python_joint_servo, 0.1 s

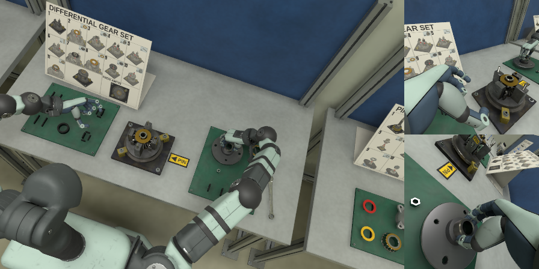R joints 110 32 11 52 -35 -63 -75, 587 -307 919, -1 1 -100, 18 98 1, 27, tips 13 16 104, 20 57 106, 4 55 105, -8 35 48. L joints 132 76 52 124 28 -13 -26, 456 164 1044, -13 -73 -67, -98 18 0, 39, tips 12 -4 97, 13 -75 98, 6 -36 62, -8 -34 55. Torso joints 715. Base. Camera 33 -221 2039, 45 2 -89, 31 -94 13
right.servo_j([1.922, 0.565, 0.186, 0.906, -0.604, -1.093, -1.307])
right.gripper.move(0.027)
right.move_thumb(0.013, 0.016, 0.104)
right.move_index(0.020, 0.057, 0.106)
right.move_middle(0.004, 0.055, 0.105)
right.move_ring(-0.008, 0.035, 0.048)
left.servo_j([2.304, 1.322, 0.903, 2.158, 0.487, -0.232, -0.446])
left.gripper.move(0.039)
left.move_thumb(0.012, -0.004, 0.097)
left.move_index(0.013, -0.075, 0.098)
left.move_middle(0.006, -0.036, 0.062)
left.move_ring(-0.008, -0.034, 0.055)
torso.move(0.715)
base.move(0.000, 0.000, 0.000)

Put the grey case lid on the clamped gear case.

right.servo_j([2.052, 0.554, 0.135, 1.001, -0.595, -1.077, -1.252])
right.gripper.move(0.013)
right.move_thumb(0.015, 0.044, 0.095)
right.move_index(0.018, 0.042, 0.100)
right.move_middle(0.004, 0.043, 0.099)
right.move_ring(-0.008, 0.036, 0.047)
left.servo_j([2.305, 1.325, 0.903, 2.160, 0.488, -0.232, -0.447])
left.move_thumb(0.013, -0.004, 0.097)
left.move_index(0.013, -0.074, 0.098)
